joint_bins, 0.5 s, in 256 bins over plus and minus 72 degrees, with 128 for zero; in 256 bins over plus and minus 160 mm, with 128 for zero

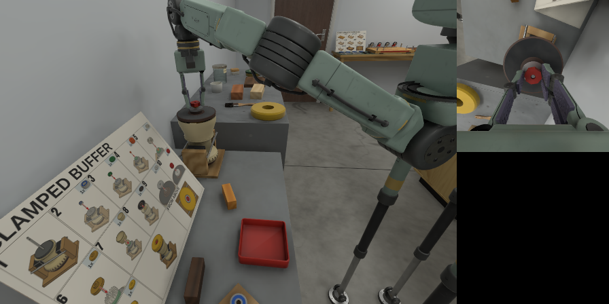R joints -11 120 92 66 61 101 -158, 755 -249 247, 0 0 -100, 98 19 0, 33. Torso joints 612. Camera 620 438 470, 4 -85 -52, -100 -3 -4

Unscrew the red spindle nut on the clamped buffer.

128 126 125 128 131 130 156 85 128
